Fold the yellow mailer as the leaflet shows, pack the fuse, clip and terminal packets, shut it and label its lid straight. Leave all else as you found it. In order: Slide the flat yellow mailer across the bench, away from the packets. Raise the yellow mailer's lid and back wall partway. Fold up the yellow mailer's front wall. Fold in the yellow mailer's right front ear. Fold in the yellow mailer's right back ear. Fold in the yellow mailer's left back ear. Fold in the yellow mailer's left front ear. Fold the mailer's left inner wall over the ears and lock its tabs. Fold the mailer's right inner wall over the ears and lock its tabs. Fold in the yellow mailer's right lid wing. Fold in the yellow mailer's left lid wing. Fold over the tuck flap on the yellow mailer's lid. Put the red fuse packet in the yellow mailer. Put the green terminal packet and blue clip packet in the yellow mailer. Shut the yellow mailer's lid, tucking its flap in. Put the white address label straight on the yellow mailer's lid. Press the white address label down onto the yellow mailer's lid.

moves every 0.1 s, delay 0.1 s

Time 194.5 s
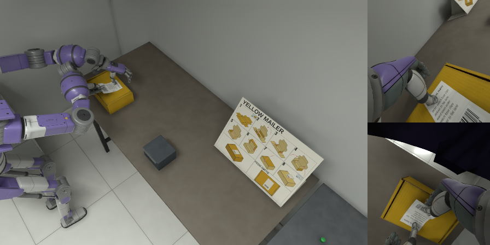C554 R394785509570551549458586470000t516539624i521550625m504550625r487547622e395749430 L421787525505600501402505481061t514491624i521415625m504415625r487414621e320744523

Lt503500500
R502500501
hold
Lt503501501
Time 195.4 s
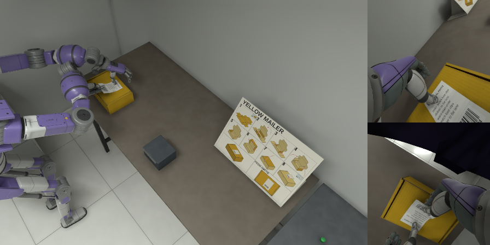C554 R394785509570551549458586470000t516539624i521550625m504550625r487547622e396749430 L421787525504600501402505481061t514491625i521415625m504415625r487414621e320744523

R502497501t500499500i500502501m500502500r500502500 Lt504501500
Rt500499500i500504501m500503500r500503500
Rt500499499i500505501m500504500r500504500
Rt500493499i500515500m500509500r500511500
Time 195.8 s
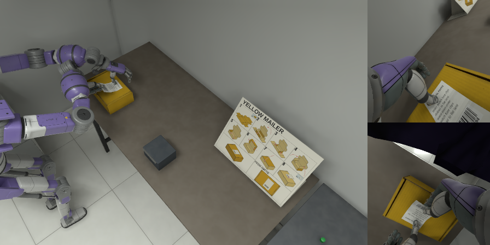C554 R395783510570551549458586470000t515536625i521549625m504552625r487548621e396749430 L421787525504600501402504481062t515492624i521415625m504415625r487414621e320744523

Rt500492499i500517499
Rt500495500i500516498r500509500
Rt500500501i500507498r500505500
Rt500503500i500498500m500501500
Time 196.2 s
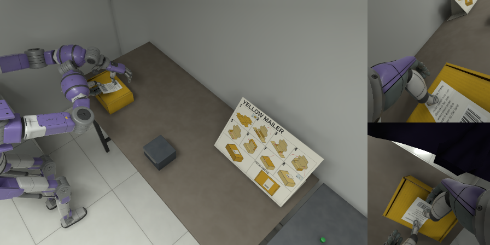C554 R395783510570551549458586470018t515530624i521565625m504561625r487559621e396749430 L421787525504600501402504481062t515492624i521415625m504415625r487414621e320744523

Ri500495501
Ri500495501
hold
hold
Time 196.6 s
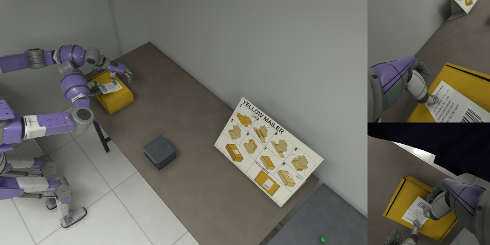C554 R395783510570551549458586470015t515532624i521563625m504562625r487562621e396749430 L421787525504600501402504481062t515492624i521415625m504415625r487414621e320744523

R495499496
R490498492
R490496487
R492494482
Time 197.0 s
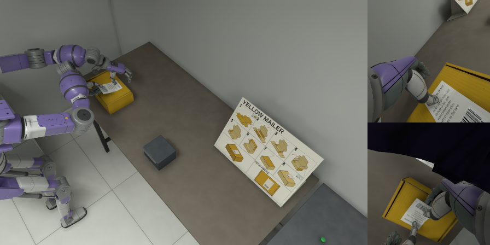C554 R392783508570551549458586470014t515532624i521561625m504562625r487562621e396749430 L421787525504600501402504481062t515492624i521415625m504415625r487414621e320744523

R495491475e510498484
R500489468e517489478 L499507500
R513488463e521486468 L499504500t503500501
R526489462 L499499499
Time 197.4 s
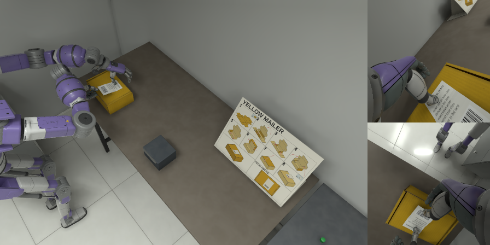C554 R390779498570551550458586470014t515532624i521561625m504562625r487562621e400748423 L421787525504600501402504481062t515492624i521415625m504415625r487414621e320744523

R532490462 L498495499
R532490461 L498492499500499498500t501500500
R532490461 L497492496501499495500t498500499
R532490461 L495495493502500493500t497500499
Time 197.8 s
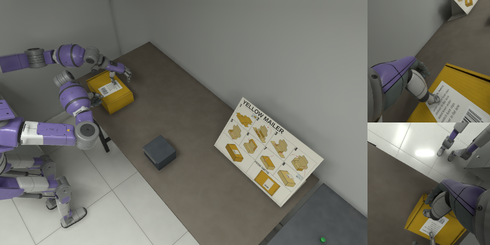C554 R402775481570551549458586471014t515532624i521561625m504562625r487562621e407743405 L420785525505600501402505480062t518492625i521415625m504415625r487414621e319744524

R533490461 L493496492502500492500
R530491463 L492498491501500493500
R518495478 L489502488e485507506
R507498492 L486508487e486507505
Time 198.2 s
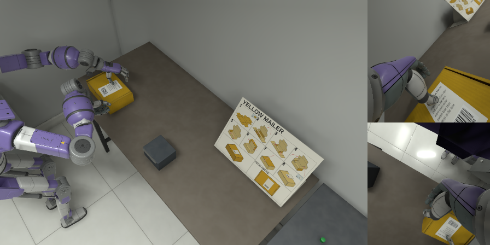C554 R415770465570551549458586470014t515532624i521561625m504562625r487562621e409737384 L418783522516599503403516480062t515492624i521415625m504415625r487414621e313748527

L490512492500500500500e490507501
L495514497
hold
L499507500
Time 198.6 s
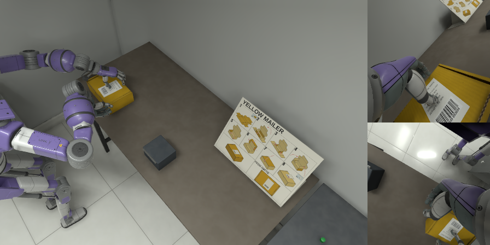C554 R416770463570551549458586470014t515532624i521561625m504562625r487562621e409736381 L414786518517598503404518481062t515492624i521415625m504415625r487414621e309750528

L495500497
L490494492
L484494487
L481500484
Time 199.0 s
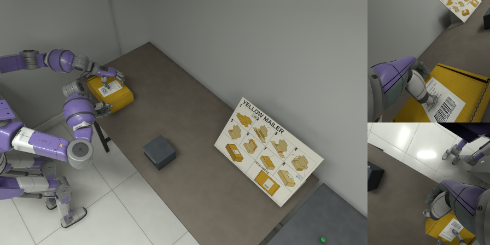C554 R417770463570551549458586470014t515532624i521561625m504562625r487562621e409736381 L412785517516599503403516480061t515491624i521415625m504415625r487414621e308750529

L487509489
L495513495
L500509500
L500506501
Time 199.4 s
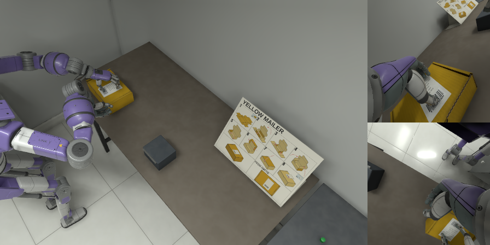C554 R416770463570551549458586470014t515532624i521561625m504562625r487562621e409736381 L407786512517598504404518480062t515492624i521415625m504415625r487414621e304753529

L498496503500500500500
L493484506500499499500
L481476515501498497500
L467477523501496497500e466490519
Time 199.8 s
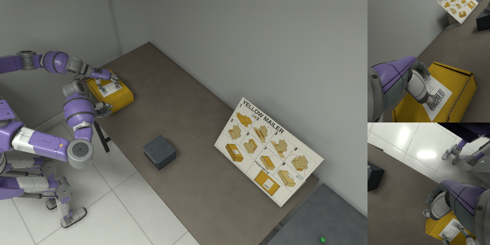C554 R417770463570551549458586470014t515532624i521561625m504562625r487562621e409736381 L405784513517599503404517480062t515492624i521415625m504415625r487414621e303752530

L460481528501495497500e458489520
R500500500 L459481529500496497500
L460482527500496498500
L461482527501496498500
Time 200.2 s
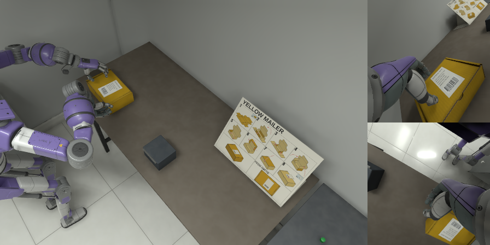C554 R416770463570551549458586470014t515532624i521561625m504562625r487562621e409736381 L390774524521598506406522474062t515492624i521415625m504415625r487414621e286748538

L462482527501496498500
L466485524500496498500
L477490516500497499500
L489495508
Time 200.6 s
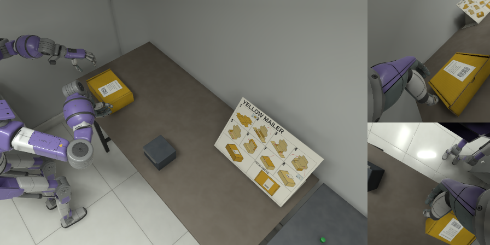C554 R416770463570551549458586470014t515532624i521561625m504562625r487562621e409736381 L374767535524597508408526469062t515492624i521415625m504415625r487414621e268742541

hold
hold
hold
hold
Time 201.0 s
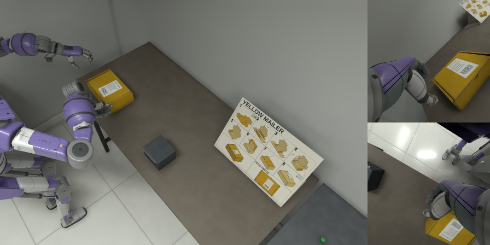C554 R417770463570551549458586470014t515532624i521561625m504562625r487562621e409736381 L372766537524597508409526468062t515492624i521415625m504415625r487414621e265741542

hold
hold
hold
hold
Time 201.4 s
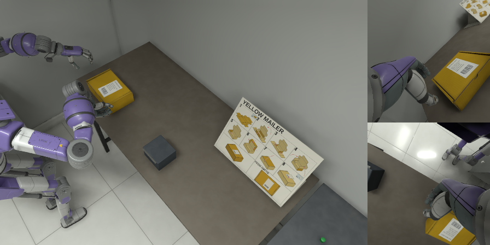C554 R416770463570551549458586470014t515532624i521561625m504562625r487562621e409736381 L372766537524597508409526468062t515492624i521415625m504415625r487414621e265741542

hold
hold
hold
hold
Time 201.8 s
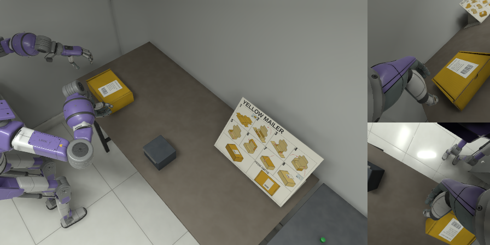C554 R416770463570551549458586470014t515532624i521561625m504562625r487562621e409736381 L372766537524597508409526468062t515492624i521415625m504415625r487414621e265741542

done
